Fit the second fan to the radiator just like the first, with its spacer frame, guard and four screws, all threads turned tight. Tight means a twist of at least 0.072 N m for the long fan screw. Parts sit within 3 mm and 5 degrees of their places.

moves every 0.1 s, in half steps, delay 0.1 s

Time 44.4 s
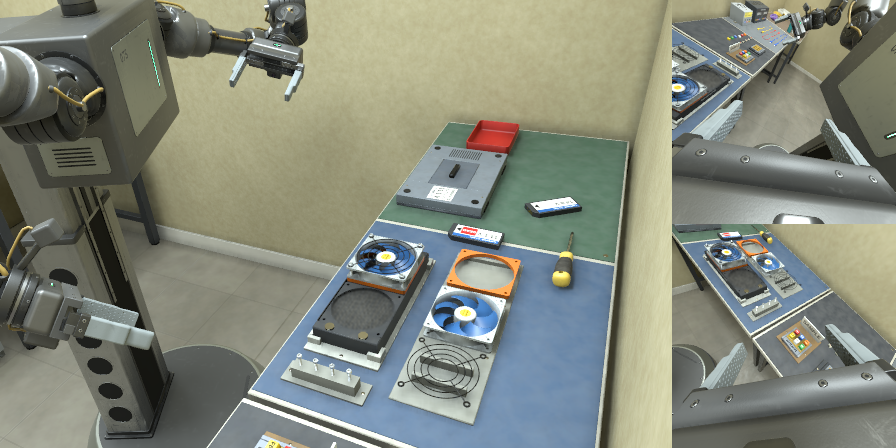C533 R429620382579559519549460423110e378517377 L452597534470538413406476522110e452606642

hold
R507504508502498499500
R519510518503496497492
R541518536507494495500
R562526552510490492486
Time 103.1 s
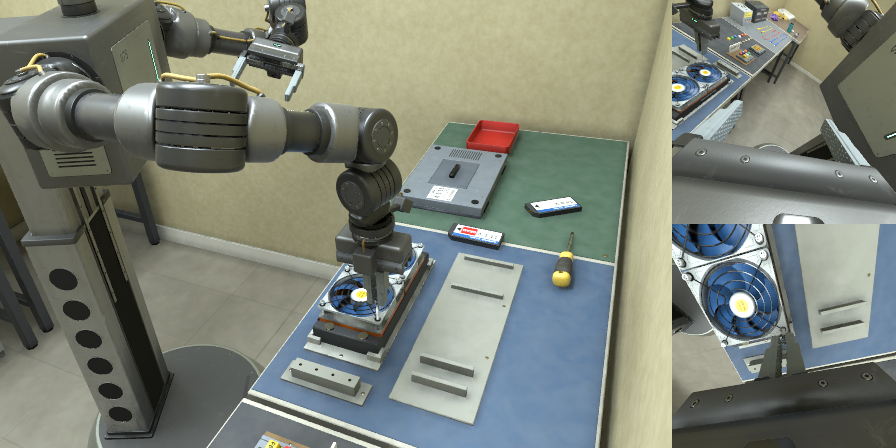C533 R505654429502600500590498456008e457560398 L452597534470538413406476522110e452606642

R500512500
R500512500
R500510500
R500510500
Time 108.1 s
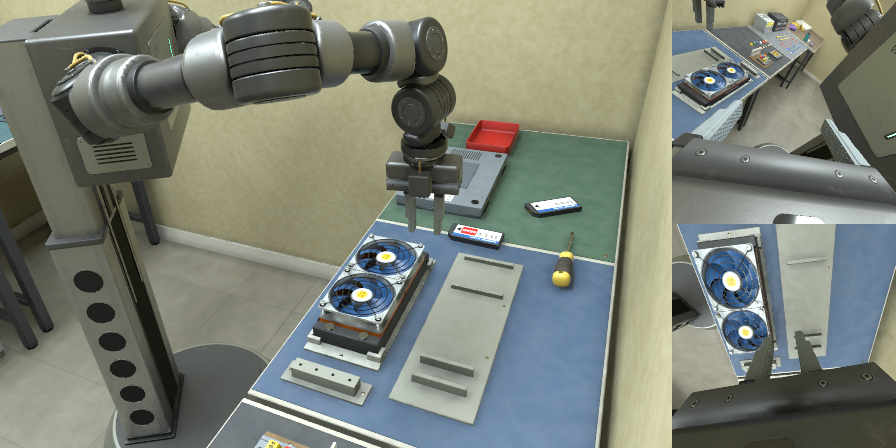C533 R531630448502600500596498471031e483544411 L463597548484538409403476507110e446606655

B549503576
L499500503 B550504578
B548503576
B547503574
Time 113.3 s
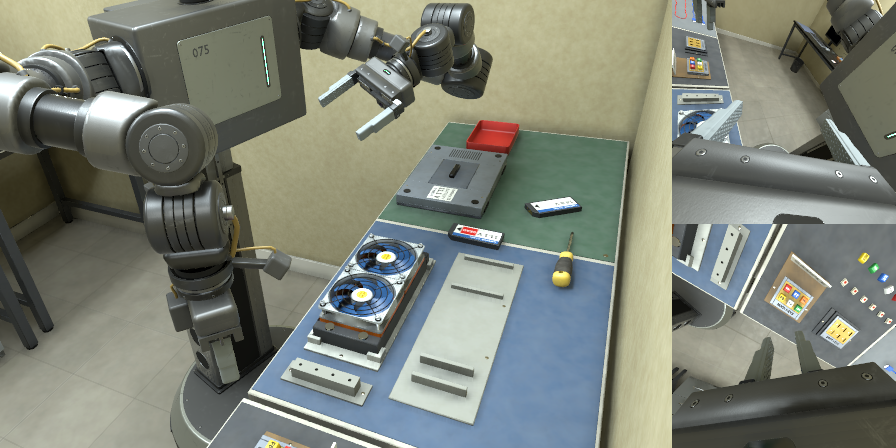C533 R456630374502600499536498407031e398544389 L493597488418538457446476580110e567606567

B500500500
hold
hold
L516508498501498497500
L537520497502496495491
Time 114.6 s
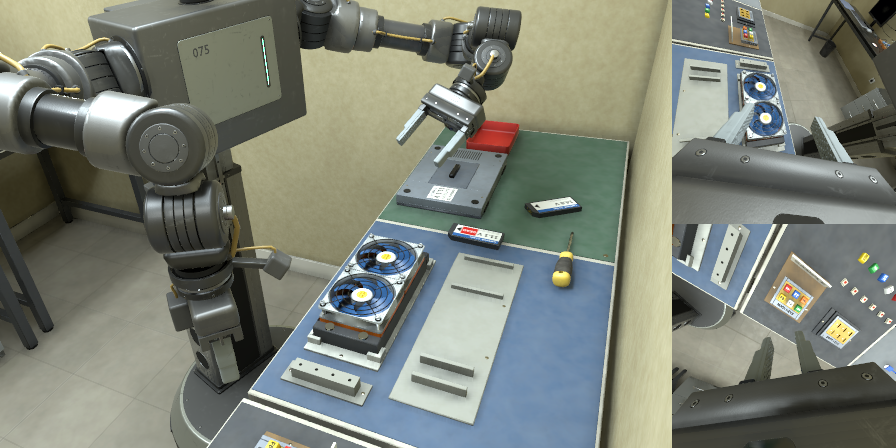C533 R456630374502600499536498407031e398544389 L532617486433556451432480570080e571595580

L619562493508486482500e511460494
L621562492508486480493e509468484
L621562492508486480500e506476476
L620562490508486482493e505478466
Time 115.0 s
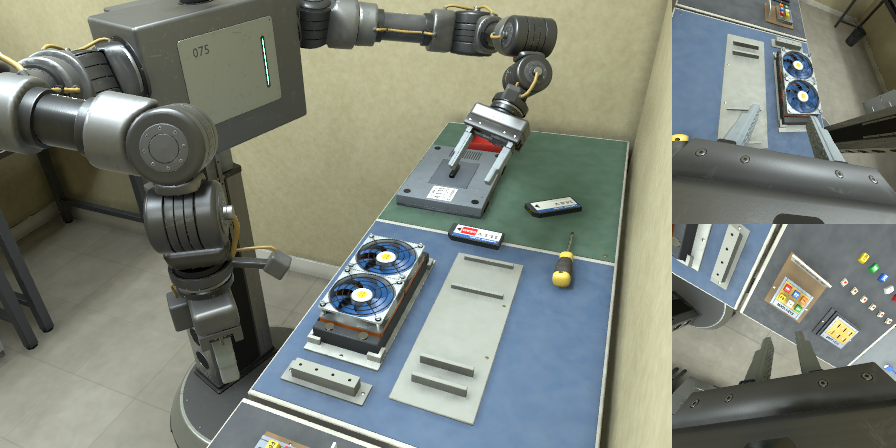C533 R456630374502600499536498407031e398544389 L556629485445566449424485563066e572587579

L621562492508486482500e506474459
L618560491508486480493e504478454
L620560490508486480500
L620562490508486482493
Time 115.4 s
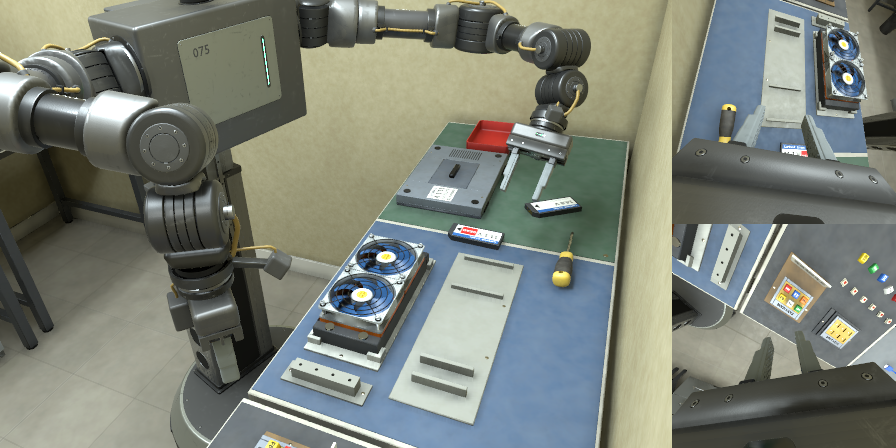C533 R456630374502600499536498407031e398544389 L580642484458575448417491555052e573583572

L618564491506486483500
L609568490506486483500
L580574492505490485500e481512413
L544576492e484522440
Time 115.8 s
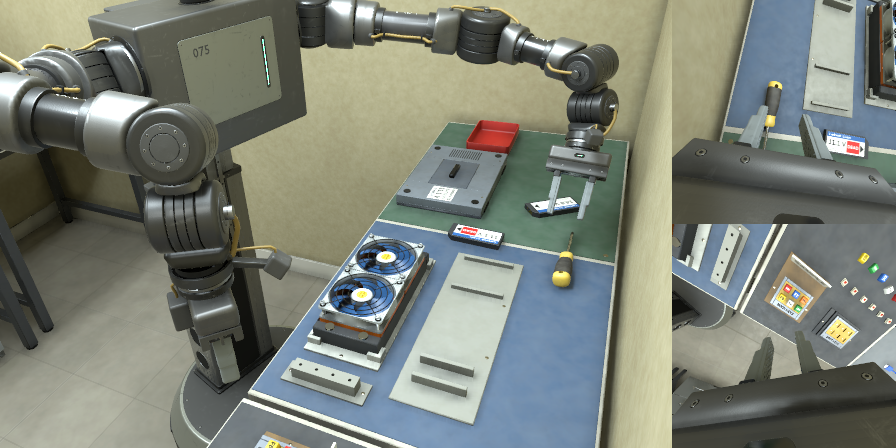C533 R456630374502600499536498407031e398544389 L603655483471581448411498546045e572582554

L518568496e485528471
L503552497e489530481
L499528496
hold
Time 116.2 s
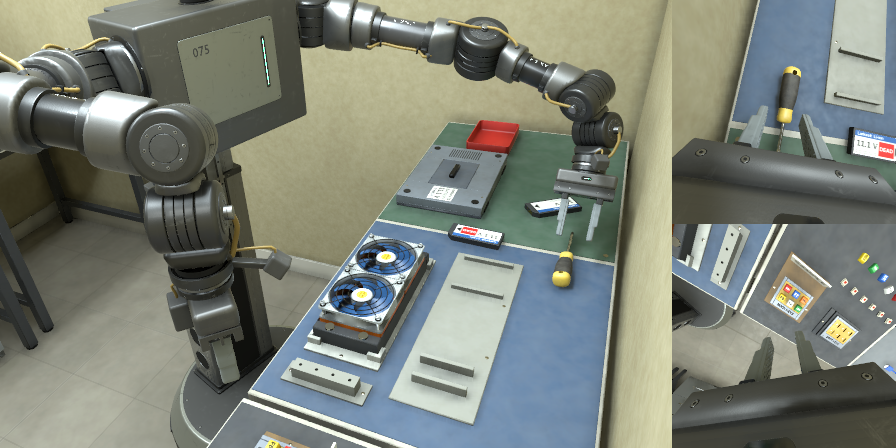C533 R456630374502600499536498407031e398544389 L607667482473582449411500546045e569587545

hold
hold
hold
hold
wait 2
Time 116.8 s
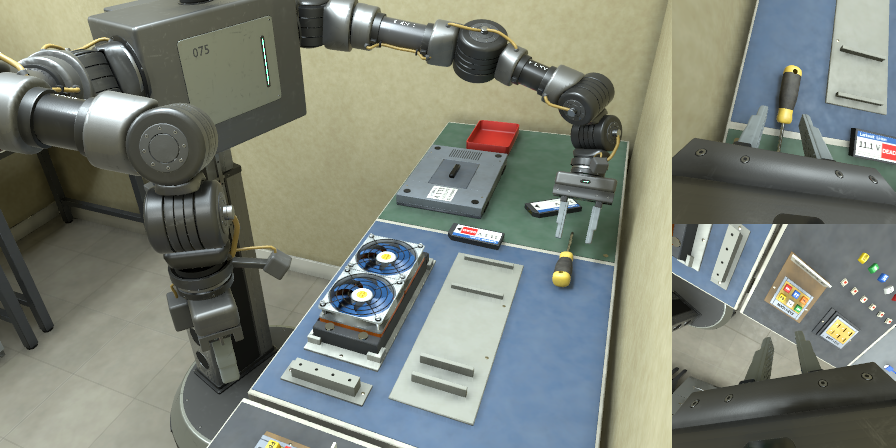C533 R456630374502600499536498407031e398544389 L606668482474582449411500546045e568588545

L496512501500498500500
L492524503
L492532501502498499500
L493532498
L495530498499498498500
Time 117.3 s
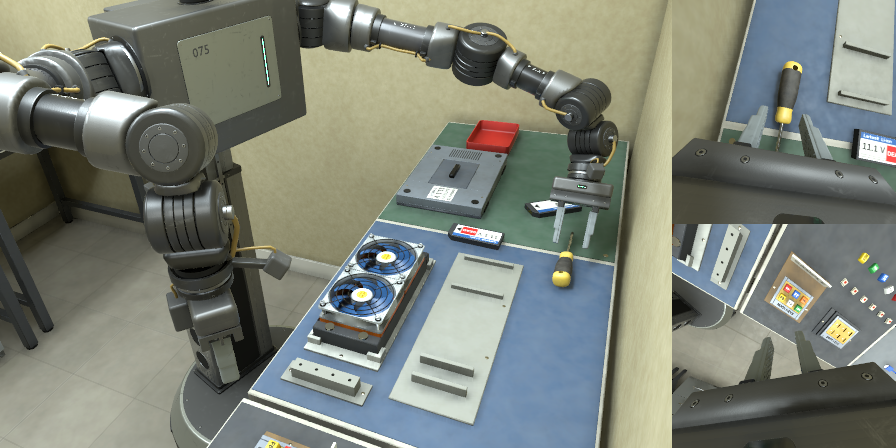C533 R456630374502600499536498407031e398544389 L605671482474582449411500545045e568590546

L495528498
L497524497
L499520496
L499514498
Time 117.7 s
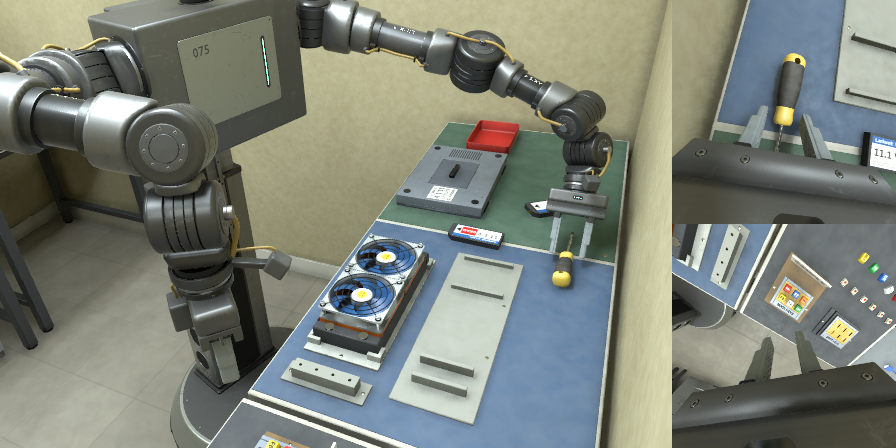C533 R456630374502600499536498407031e398544389 L604677482475582448410500544045e567594545

hold
hold
L501498502500500500460
L501498502500500500460
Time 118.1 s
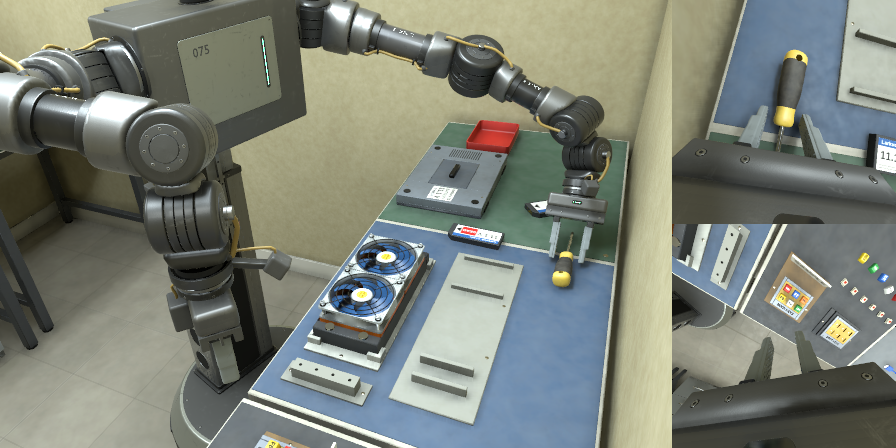C533 R456630374502600499536498407031e398544389 L604679481475582448410500544045e566595544

L500500500500500500460
L500500500500500500462
hold
L500500500
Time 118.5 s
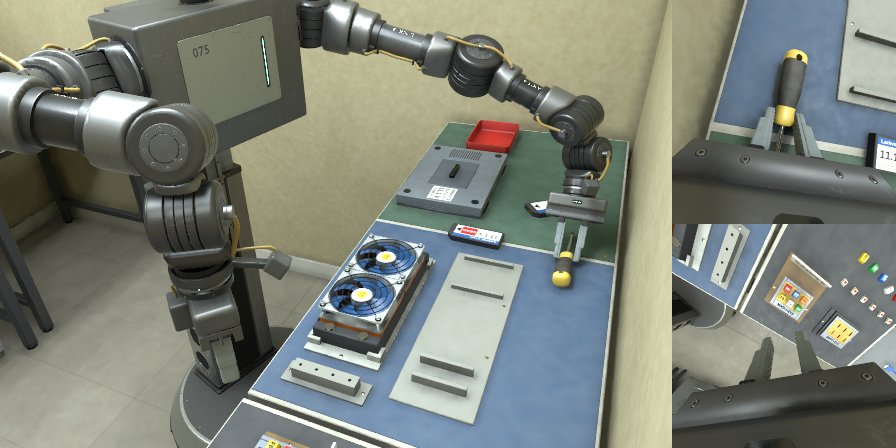C533 R456630374502600499536498407031e398544389 L604679481475582448410500544026e566595544

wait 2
R510498509504510499500 L500484500
R520494520508524497500e510494503 L500466500
R536488534511542496500e520496503 L502444499
R551484547517556494503e525494506 L498430501
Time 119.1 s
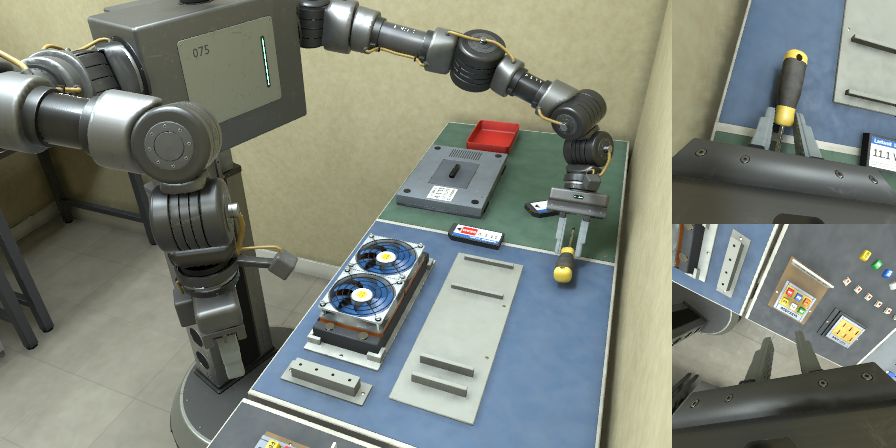C533 R458629376503600502526501403031e399544389 L605675481475582448410500544026e567593546

R570480564523576492500e529500504 L498408501
R582478574529590492506 L490394497499502504500
R592472584535602496500 L462388484494508513500
R593472585540606500503 L428402473489514523500
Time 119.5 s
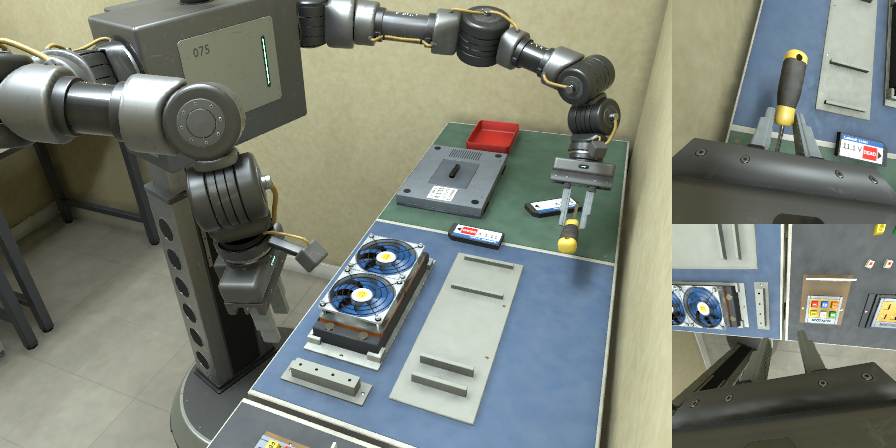C533 R473625389512598515473517405037e404544389 L603656481474581448410499544026e571582553

R595472587544606505500 L403418463486518531500
R597472586548604508500 L391432459483520536500
R597472586552600513500 L382442458481522537500
R595470587555598516505 L381446458480522539500
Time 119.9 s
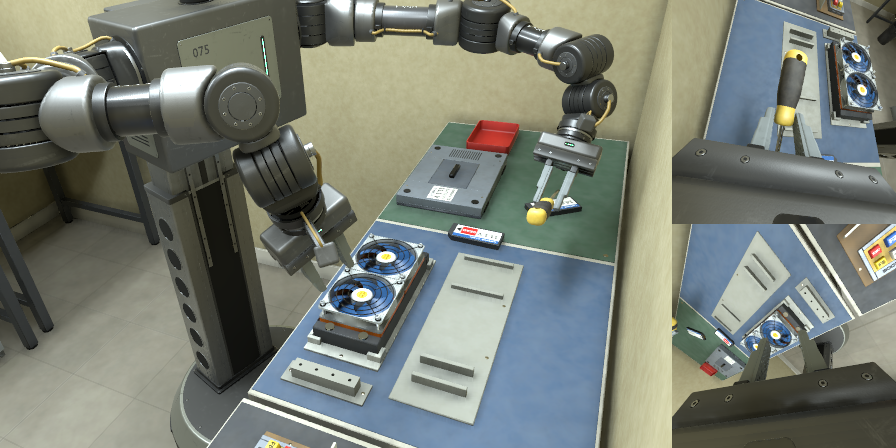C533 R492619407525592531418537456040e412551390 L584640473452568445418487556026e572577556

R596470588559596521500 L377448455478522540500
R595468587560594525500 L377452455478522540500
R597468586565590532500e559546517 L385460459480520537500
R595468585567584533504e559548521 L400468464483518534500
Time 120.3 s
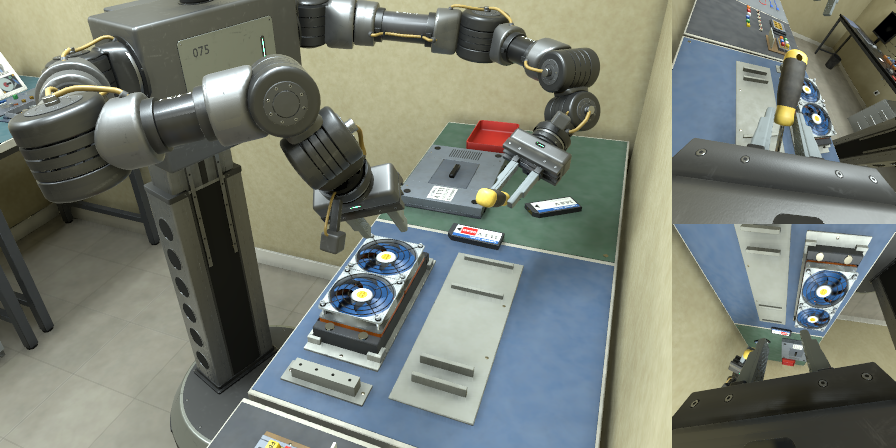C533 R512613424537581546408525530045e423560391 L560630465429545446432476570026e572582555

R588472579565576534500e554546521 L424478472486514526500
R580476573560568531500e549550523 L448484481490510519500
R568490563545550524500 L473492491495504510500
R556506554531534516500
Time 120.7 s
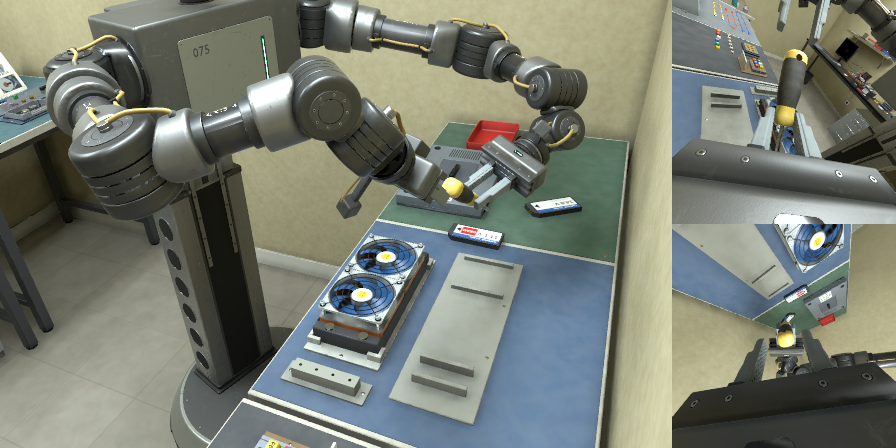C533 R529608440546567558434482573049e434569396 L547626459418528450443472577026e570589551

R541520543515518507500
R527524533
R512516517 L500498500
hold
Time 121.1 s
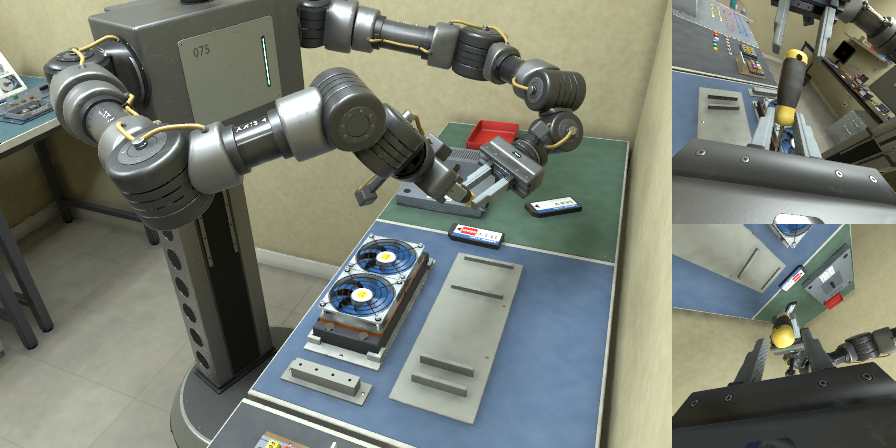C533 R537612448549564559444472578049e441576400 L546626460418527450443472577026e569590551

R497500499500500500500
hold
hold
hold
hold
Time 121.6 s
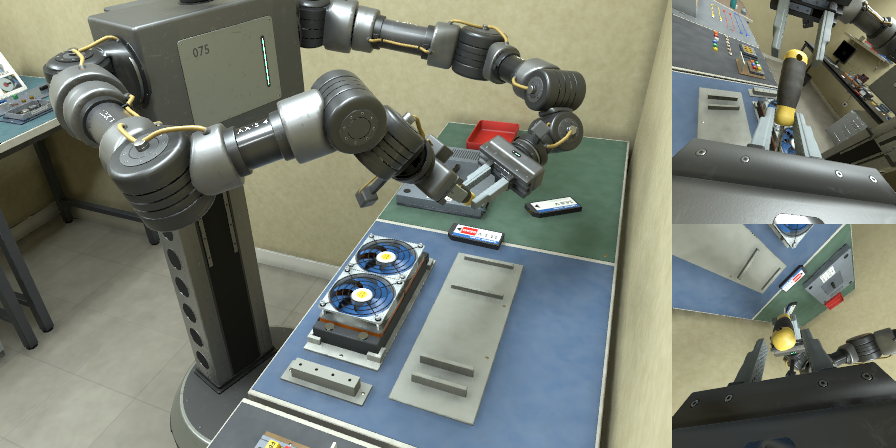C533 R537612448549564559444472578049e441576401 L546626459418527450443472577026e570590551

hold
R508510510
R516522520
R523530528502498499500
R525532527
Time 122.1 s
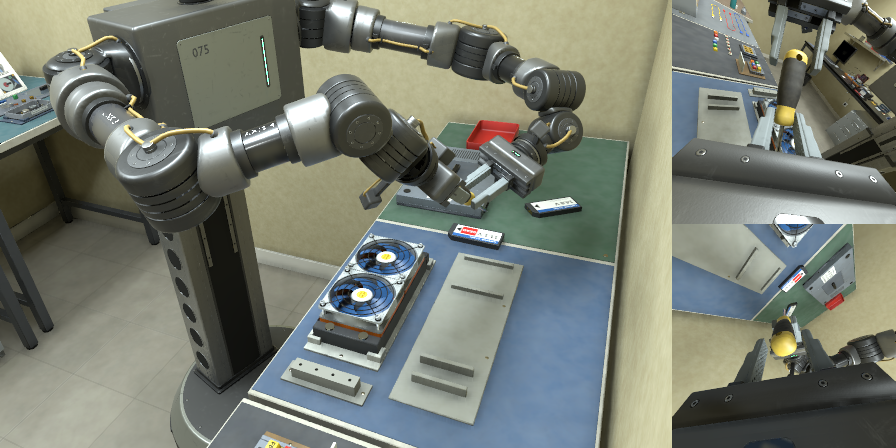C533 R539615450549564559444472578049e443578402 L546625459418528450443472577026e570590551

R522530526
R516526522
R509514514
hold
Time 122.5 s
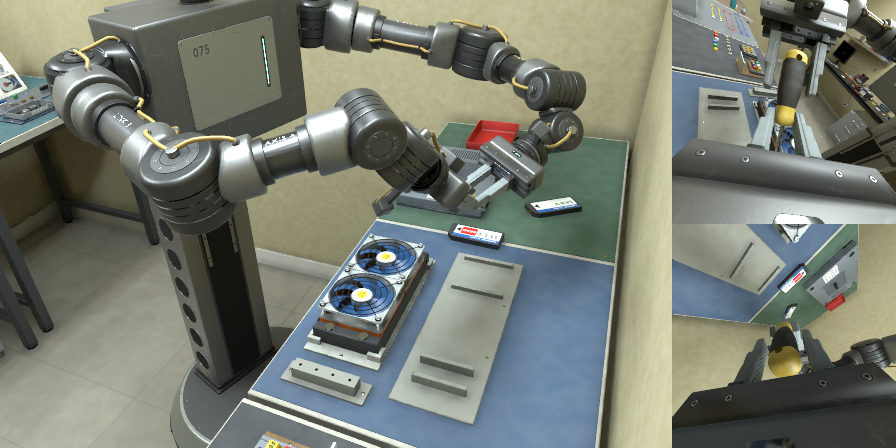C533 R543620455549563560443471577049e447581405 L546626459418527450443472577026e570590551

hold
R500500500502500499460
R500500500502500499460
R498500501500500500460
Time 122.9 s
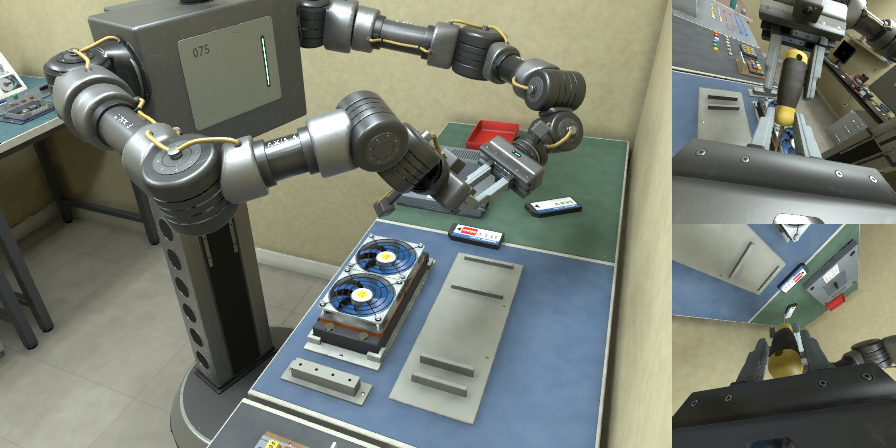C533 R543621455549563560443471577038e448582406 L546626459418527450443472577026e570590551

R499498498498500501467
hold
hold
hold
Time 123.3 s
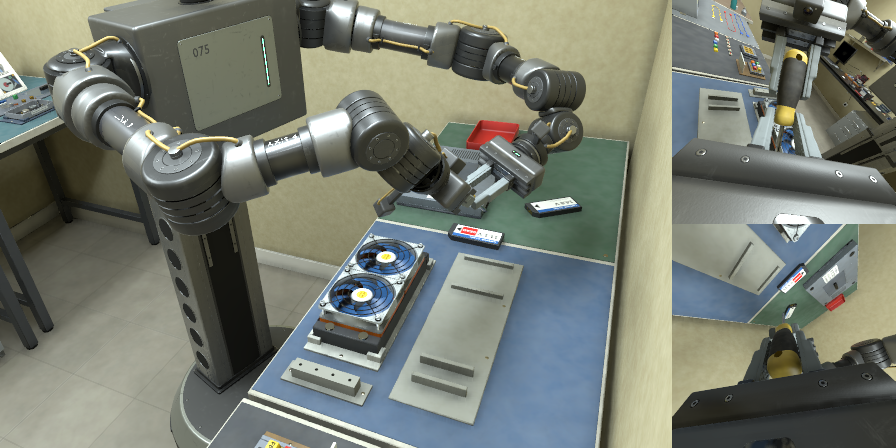C533 R543621455549563560443471577033e448582406 L546625459418527450443472577026e569590551

L498500501500500500520
hold
hold
hold
hold
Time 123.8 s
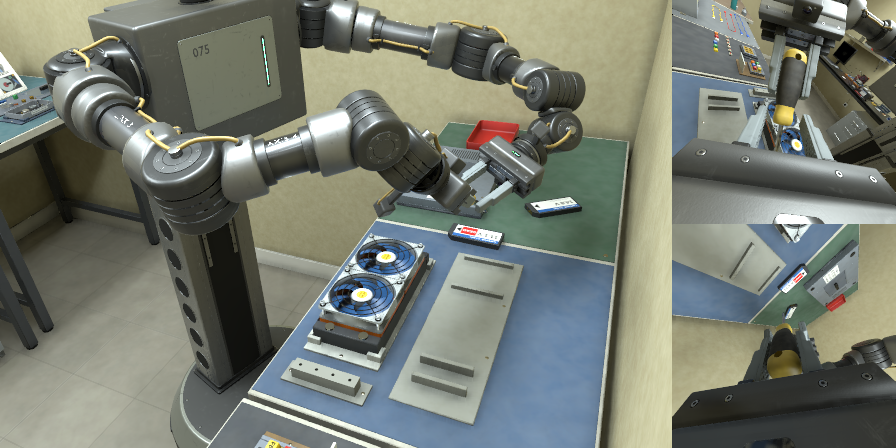C533 R543621455549564560443471577033e448582406 L546626459418527449443472577046e569591551

hold
L506498504
L519494512
L535488521
L549482529
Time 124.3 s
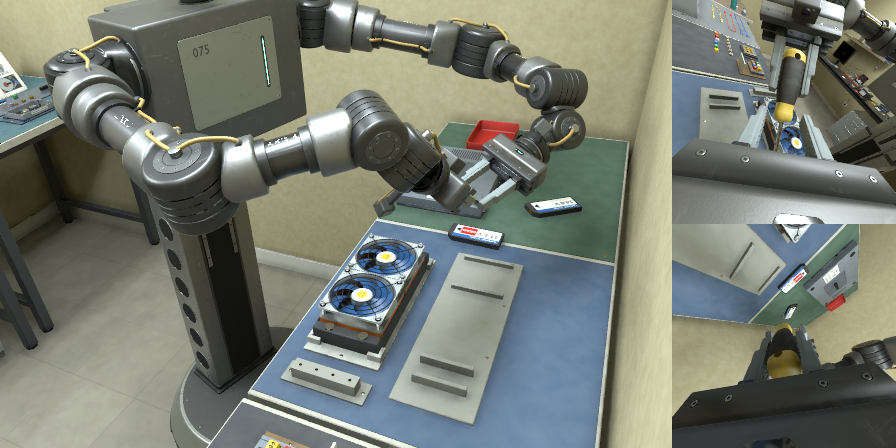C533 R543621455549564560443471577033e448582406 L548625461418527450443472577046e570589552

L551482530
L544486527
R493506498 L525492516
R481520494 L509496507
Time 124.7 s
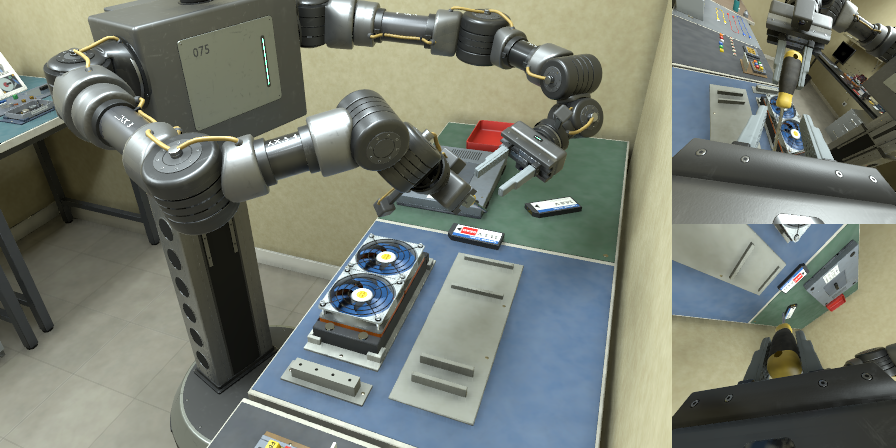C533 R543621455549564560443471577033e448582406 L558622466418527449443472577046e571582552

R471526489494492494500
R467520484484478485500
R472504487467460474500 L499498498
R479484489454442466500
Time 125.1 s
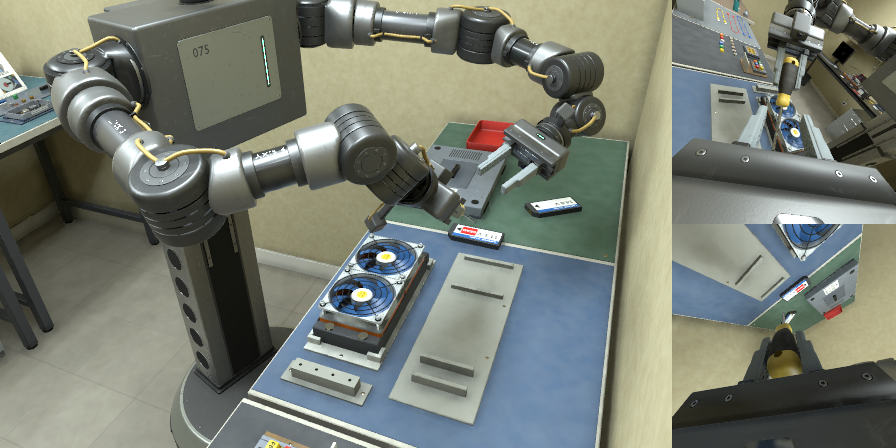C533 R538625453547565560434481573033e444584403 L558622467418527450443472577046e571581552

R482470496443428459500
R482464498439422454500e508410499
R478466499438420452500
R477466496441416454500
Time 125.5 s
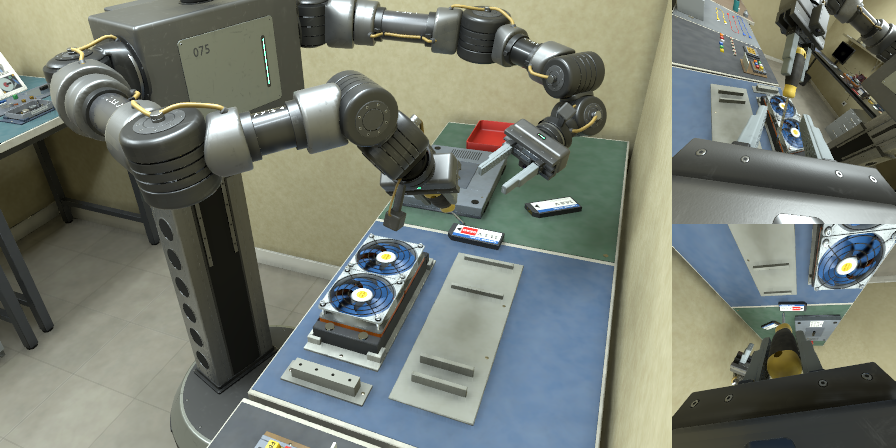C533 R534620452540575554409527531033e445570403 L559621467418527450443472577046e571581552

R479472495444414457500
R483476495446410462500
R485480499447406464500
R484480502448404468500
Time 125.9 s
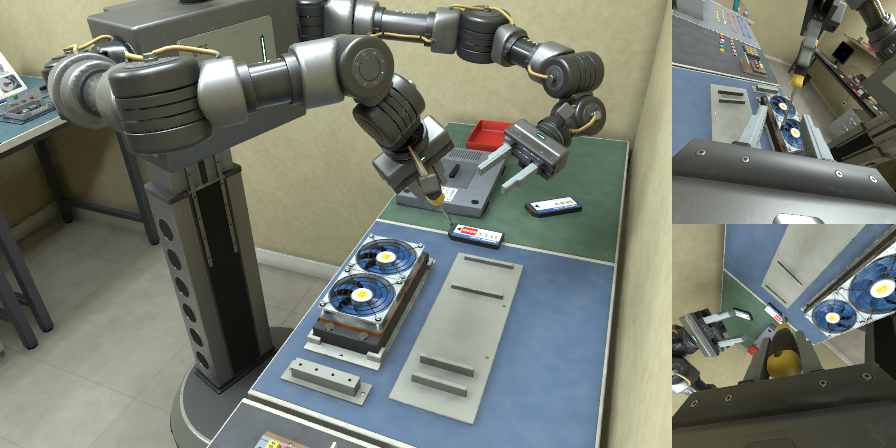C533 R530614451533583545423551461033e445555405 L558621467418527450443472577046e571581551

R482482502450402467500e508424533
R480482499452402468500e504426535
R480488499456400473500e507434538
R485492499460396478500e515440546
